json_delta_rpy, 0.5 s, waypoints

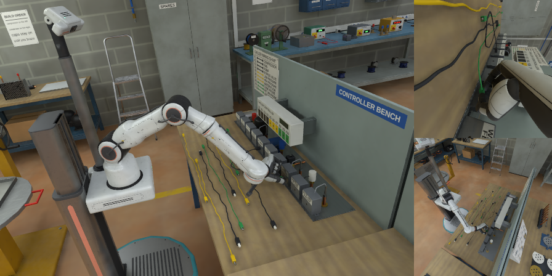R 809 -113 32, 78 0 -62, 1 100 0, 0, tips 25 51 154, 26 81 157, 9 64 89, -14 62 79, -32 59 72. Base. Camera 278 -1170 912, 15 87 -47, 97 -22 -11

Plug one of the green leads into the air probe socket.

{"arm": {"position": {"x": 11.7, "y": -0.3, "z": -1.4}, "thumb": {"thumb_x": 1.2, "thumb_y": 12.0, "thumb_z": -5.7}, "index": {"index_x": 2.1, "index_y": -11.9, "index_z": -6.7}, "middle": {"middle_x": 0.0, "middle_y": 0.0, "middle_z": -0.1}, "ring": {"ring_x": -1.0, "ring_y": -0.2, "ring_z": -1.0}, "little": {"little_x": 0.3, "little_y": 0.1, "little_z": -0.4}}, "base": {"forward": -0.3, "left": 0.5, "turn_left": 0.0}}
